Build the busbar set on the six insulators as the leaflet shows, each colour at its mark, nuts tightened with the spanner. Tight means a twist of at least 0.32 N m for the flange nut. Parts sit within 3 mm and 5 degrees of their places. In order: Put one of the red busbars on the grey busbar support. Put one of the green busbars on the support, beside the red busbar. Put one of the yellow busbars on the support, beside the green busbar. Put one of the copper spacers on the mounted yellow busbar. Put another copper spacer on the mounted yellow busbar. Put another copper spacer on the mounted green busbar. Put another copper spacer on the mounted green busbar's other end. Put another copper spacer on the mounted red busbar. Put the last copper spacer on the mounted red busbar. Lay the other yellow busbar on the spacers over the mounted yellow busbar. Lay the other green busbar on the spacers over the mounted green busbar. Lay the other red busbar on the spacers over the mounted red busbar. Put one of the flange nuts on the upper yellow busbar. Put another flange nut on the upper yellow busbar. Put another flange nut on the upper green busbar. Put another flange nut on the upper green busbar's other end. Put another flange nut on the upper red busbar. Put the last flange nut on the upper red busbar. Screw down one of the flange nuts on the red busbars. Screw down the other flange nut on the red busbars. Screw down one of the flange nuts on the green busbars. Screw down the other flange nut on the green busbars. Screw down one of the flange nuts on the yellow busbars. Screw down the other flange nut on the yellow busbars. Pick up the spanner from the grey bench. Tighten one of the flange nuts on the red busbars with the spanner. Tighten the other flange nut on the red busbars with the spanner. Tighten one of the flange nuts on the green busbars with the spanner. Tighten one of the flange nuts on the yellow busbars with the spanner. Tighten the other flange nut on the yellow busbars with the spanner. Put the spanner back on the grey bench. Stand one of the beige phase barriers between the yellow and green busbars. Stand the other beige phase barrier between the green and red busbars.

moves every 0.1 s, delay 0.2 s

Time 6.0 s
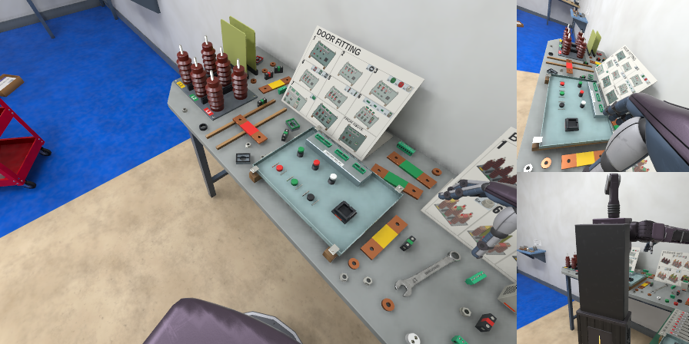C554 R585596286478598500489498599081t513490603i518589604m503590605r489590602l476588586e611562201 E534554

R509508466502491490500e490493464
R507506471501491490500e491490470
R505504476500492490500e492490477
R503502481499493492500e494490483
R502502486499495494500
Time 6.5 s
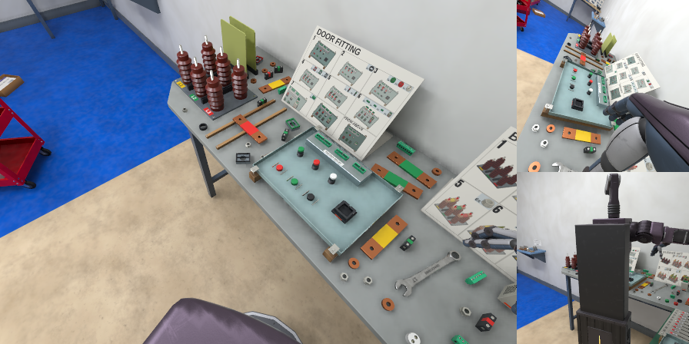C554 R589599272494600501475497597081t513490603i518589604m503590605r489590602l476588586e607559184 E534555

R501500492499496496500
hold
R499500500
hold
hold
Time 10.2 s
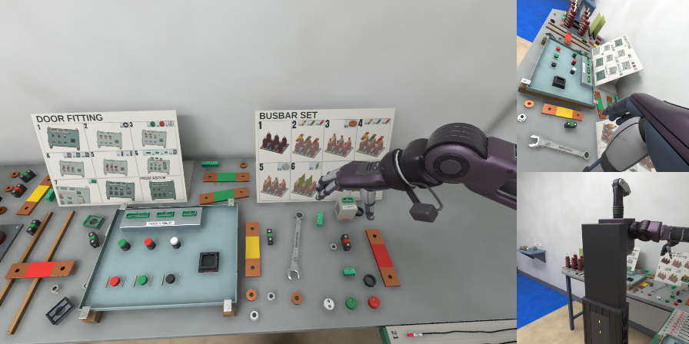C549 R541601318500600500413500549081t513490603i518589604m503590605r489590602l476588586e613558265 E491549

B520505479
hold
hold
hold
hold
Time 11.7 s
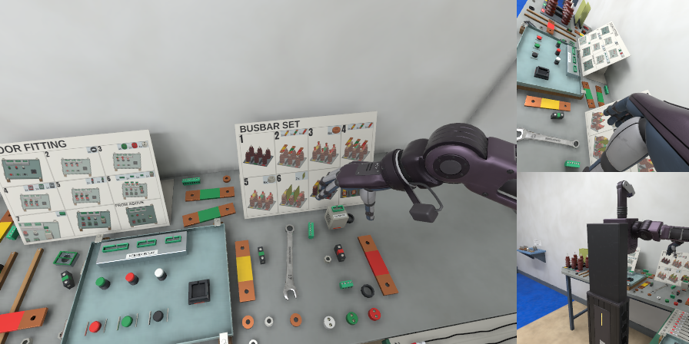C549 R541601318500600500413500549073t513490603i515589604m504562600r489570602l477577590e612558265 E491549

Rr501487465l502475462
Rm501498491r501499484l501497475
Rm500499497l500502493
R500501500t500504501i500496501r500500498l501501497
R507510499500496500500t500509499i500490496
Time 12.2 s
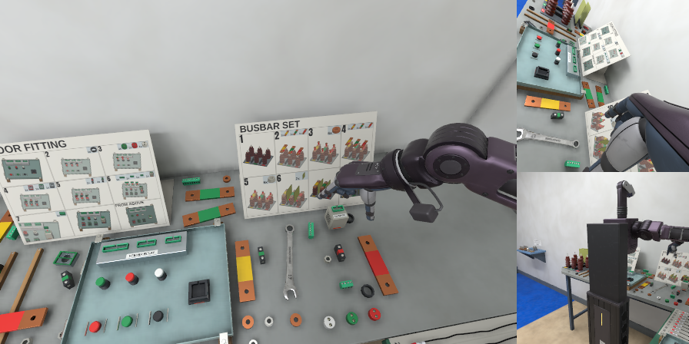C549 R541601318500600500413500549060t513489603i513588604m505536563r492534557l482533552e612558265 E491549

R517522499500491500500t500512494i500488491
R526534498500487500500t500513488i500490487l500500499
R532540498500485500500t500510493i500496497
R534542498500484500500t500510498i500493500m500500498r500500498l500500498
R534543499500483499500t500502497i500499498m501500500r501500500l501500500
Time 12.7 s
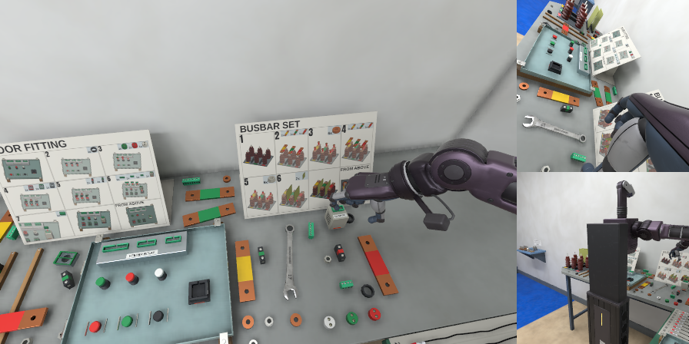C549 R551613318499600500406499535035t513507595i513572596m505536562r491534556l482533550e613556262 E491549

R534543498501482499500t500505498i501494497m500500499r500500499l500500499
R533543498501483499500t500510498i501490497m500500498r500500498l500500498
R534543498501483500500t500498499i500503499m500500501r500500501l500500501
R533542498500483500500t500500499i500499497m500500501r500500501l500500501
R532542498500484499500t500493498i499507498m500500502r500500502
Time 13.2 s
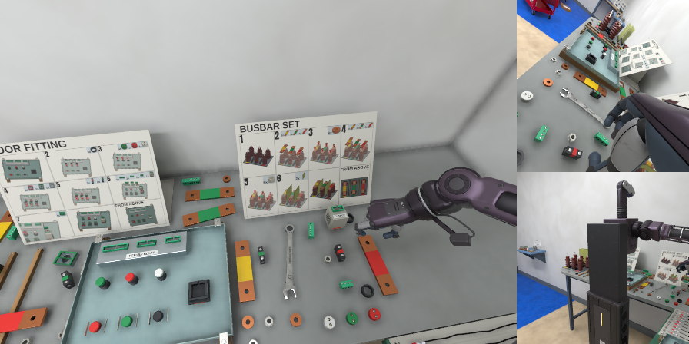C549 R568635317499600500400499507021t513516593i514563594m505536561r492534554l482533549e612563263 E491549

R529542499500485499500
R521538499501489499500
R512534499501493499500
R504530499
R500527500500499499500
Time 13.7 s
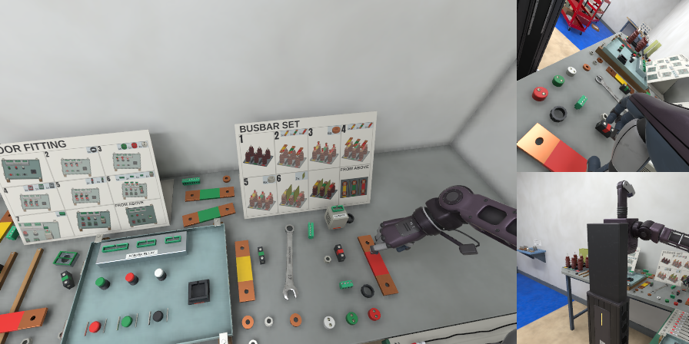C549 R581655316499600500401499485031t513509591i513570592m505536562r492534556l482533550e607576267 E491549

R499517500
hold
hold
hold
hold
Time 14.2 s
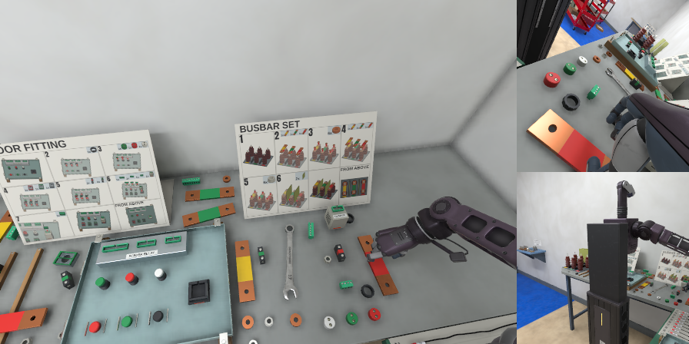C549 R581663316500600500401500484032t513509591i513570592m505536562r492534556l482533550e604582269 E491549

hold
R500499500
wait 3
R501510504
R502520508
R501522507
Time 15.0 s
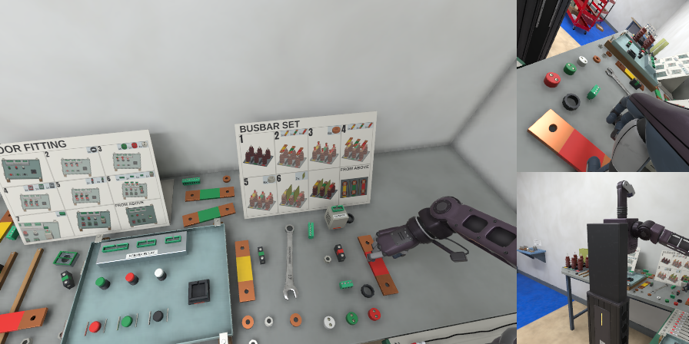C549 R582663317500600500401500484032t513509591i513570592m505536562r492534556l482533550e603583269 E491549

R500518504
R500515501
R499515500
R499514500
R499513500
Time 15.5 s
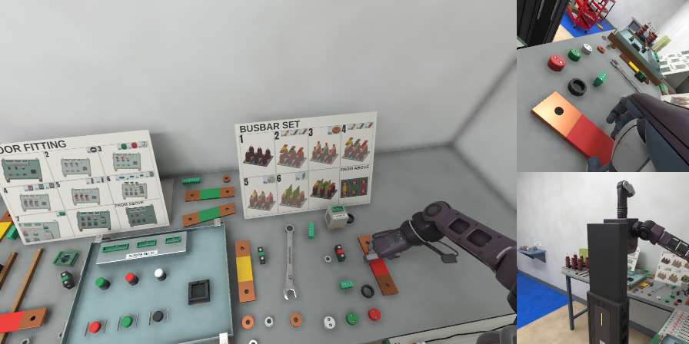C549 R582673319500600500401500484032t513509591i513570592m505536562r492534556l482533550e597591273 E491549

R499508500
hold
hold
R499501499t499499501
R499500499i500500501
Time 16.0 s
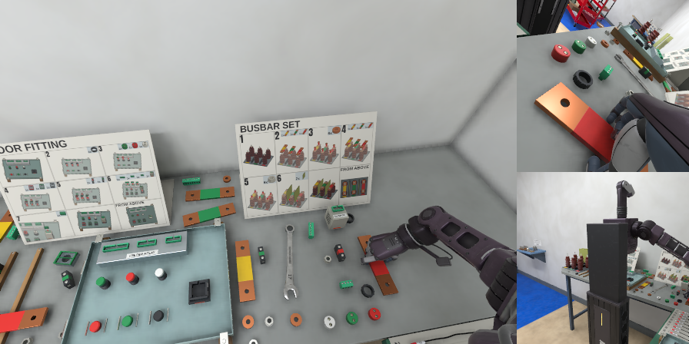C549 R583676320500600500401500484031t513509591i513570591m505536562r492534556l482533550e595593275 E491549

hold
hold
Rt500503500i501495500
Rt500505499
hold
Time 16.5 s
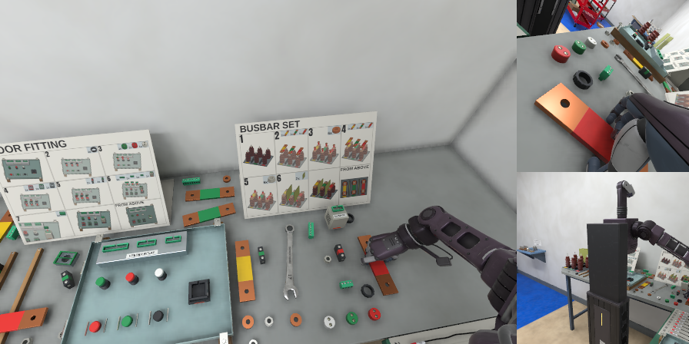C549 R582676319500600500401500484030t513510591i513567592m505536562r492534556l482533550e595593274 E491549

Rt501504500i501495500
Rt501504500i500495500
R500500499i499500500
Rt500501499i500497499
Rt500506498i501491497m500500498r500500498l500500499
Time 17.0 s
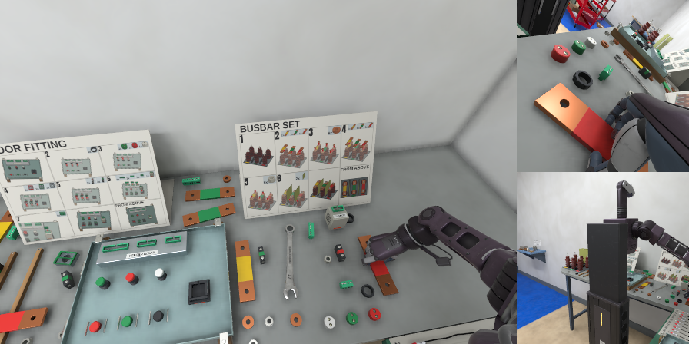C549 R582676319500600500401500484023t513515591i513564592m505536562r492534556l482533550e595593274 E491549

Rt501512497i503485495m500500497l501500498
Rt501514496i503484494r500500497
Rt501515496m500500497l501501498
Ri502484494r500500498l501500498
R499499499m500500497r500500498l500500498
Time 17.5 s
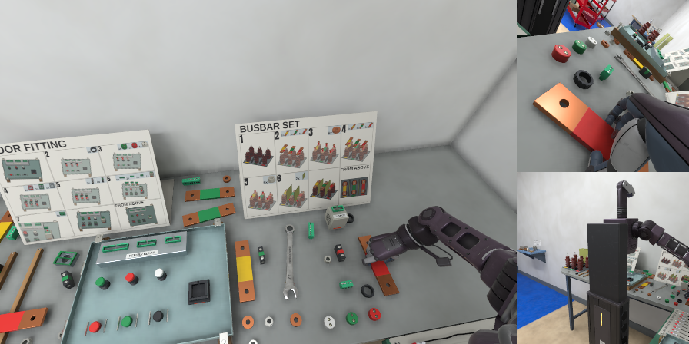C549 R582676319500600500401500484022t513515590i514563591m505536558r492534553l483533547e595593274 E491549

R499495500r500500498l500500498e503494501
R499491500
R499487500t502516495m500500498r500500498l500500498
R498485499
R499475499
R498465500t501516495m500501498r500501498l500501499
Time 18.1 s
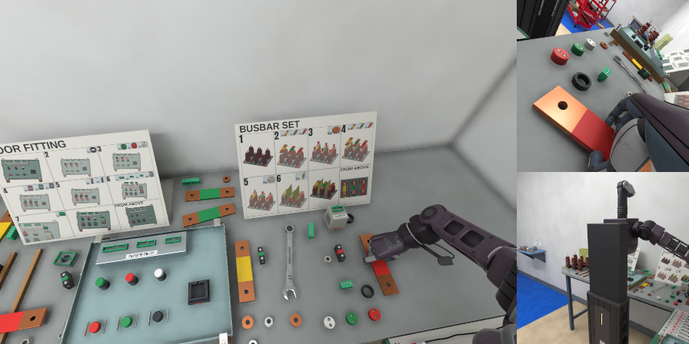C549 R582673319500600500401500484022t513515591i514562592m505536555r492534550l482533544e598589273 E491549

R495455501500502500500
R489451503500503500500
R477455507500506500500
R465463511500509501500r499501499l500501500
R456471515500511501500
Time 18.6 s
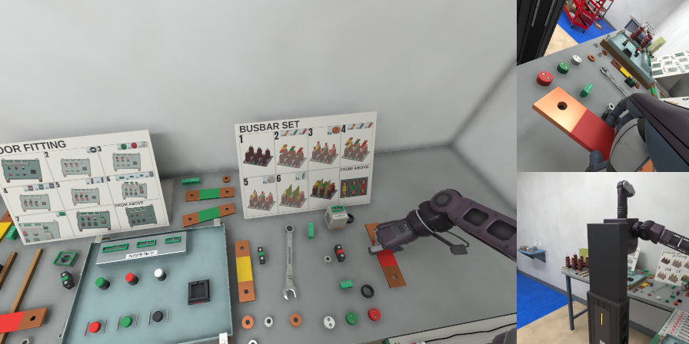C549 R580655320501600500401501487022t513515591i514562592m505537553r492534548l482534543e606577269 E491549

R451475518500512501500
R448476518500513500500
R447477518500514500500e493502514
R447476518500514500500e490503518
R448476518500514501500e488505520
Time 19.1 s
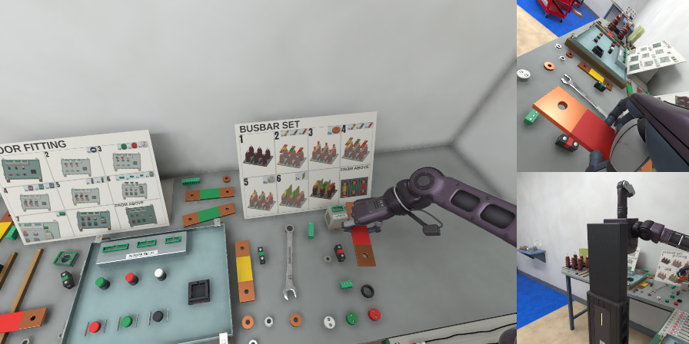C549 R557641328500600500400500507022t513515591i514562592m505537553r491535547l482535543e605576273 E491549

R448475518500514501500
R448475517500514500500
R448475517500514500500
R448476517500513500500
R448476517500513501500
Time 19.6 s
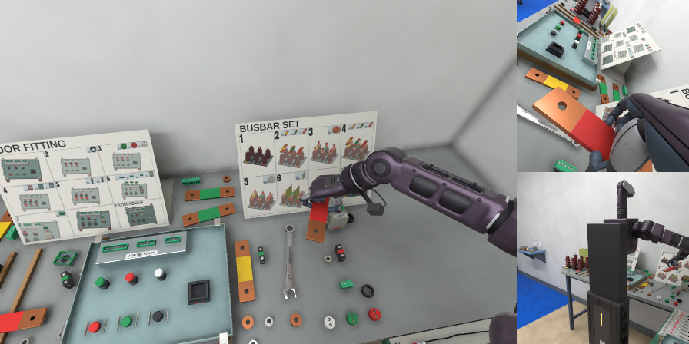C549 R529629338501600500405500532022t513515591i514562592m505537553r491535547l482535543e596579285 E491549

R450476517500513501500
R457479514500512500500
R467484510500509500500
R481490504500505500500
R493495500
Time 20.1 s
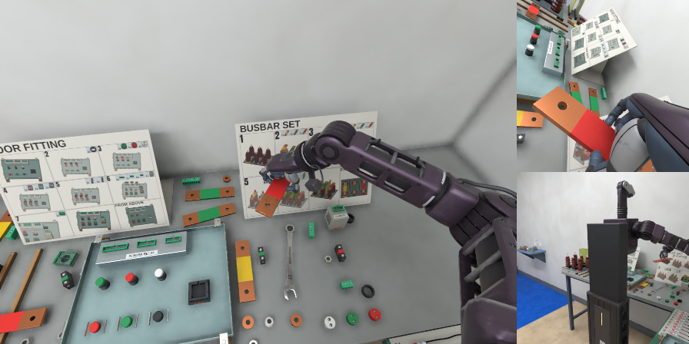C549 R509620346500600500413500550022t513515591i514562592m505537553r491535547l482535543e582582297 E491549

hold
hold
hold
hold
hold
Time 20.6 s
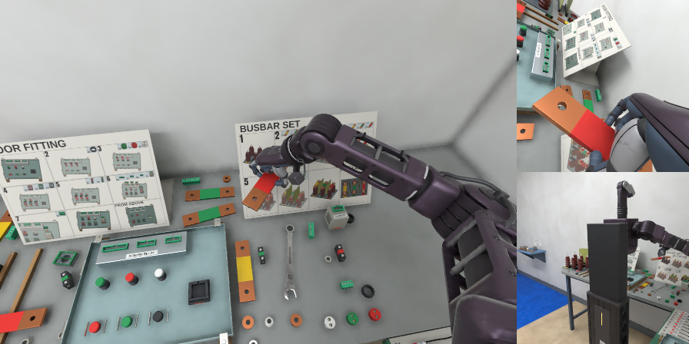C549 R506618347500600500414500552022t513515591i514562592m505537553r491535547l482535543e580582298 E491549

R498499497
hold
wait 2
Rr500501500l501498502
hold
hold
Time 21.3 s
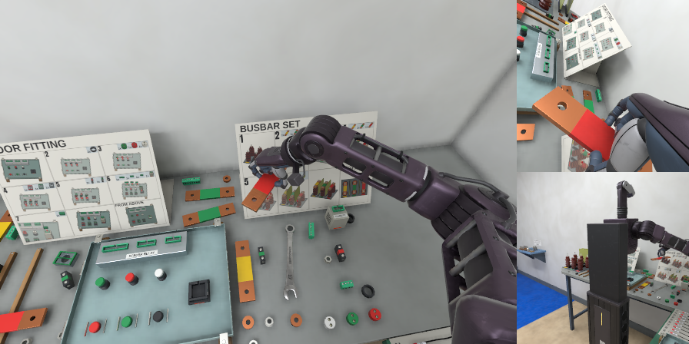C549 R505619346500600500414500552022t513515591i514562592m505537553r491536547l482534544e580583298 E491549

Rl501498501
Rl501499501
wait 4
B500502502
B501507506
B503515512
B505524519
B506533526
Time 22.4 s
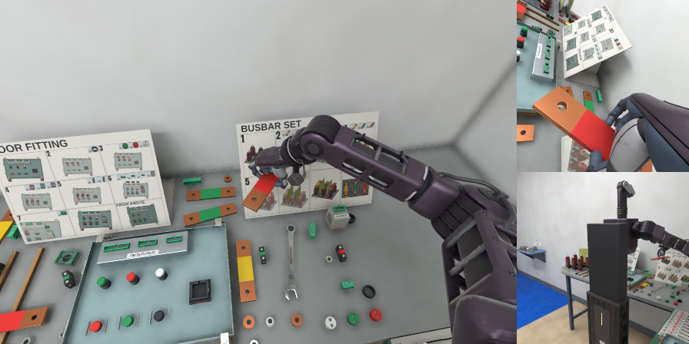C549 R505619346500600500414500552022t513515591i514562592m505537553r491536547l483532545e578583299 E491549

B507540532
B508548538
B508554543
B509559547
B510564551
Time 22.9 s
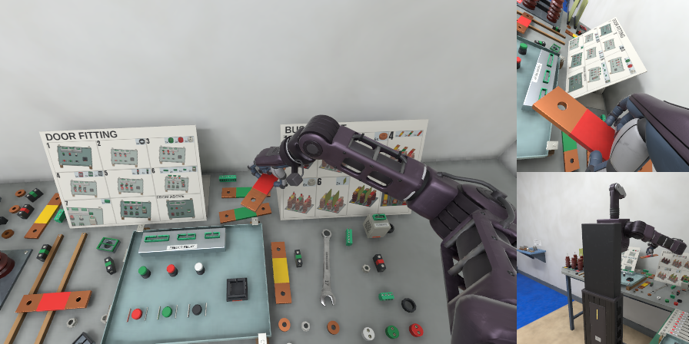C549 R505619346500600500414500552022t513515591i514562592m505537553r491536547l483532545e575583300 E491549

B510567553
B510570555
B510572558
B510572558
B511572558
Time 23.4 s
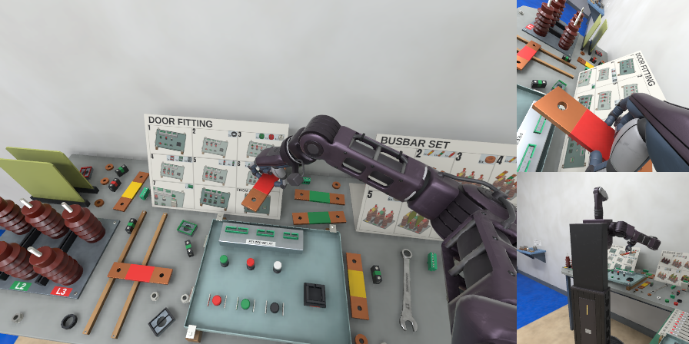C549 R505619346500600500414500552022t513515591i514562592m505537553r491536547l483532545e574582300 E491549

B511572557
B510569555
B510567553
B509562549
B509557545
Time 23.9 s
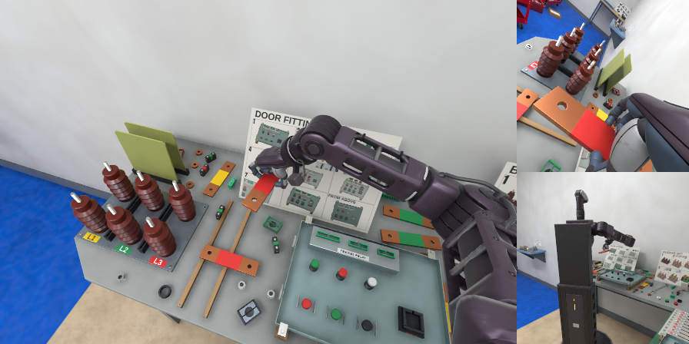C549 R505619346500600500414500552022t513515591i514562592m505537553r491536547l483532545e576582299 E491549

B508550540
B508544536
B506537530
B505530524
B504521516
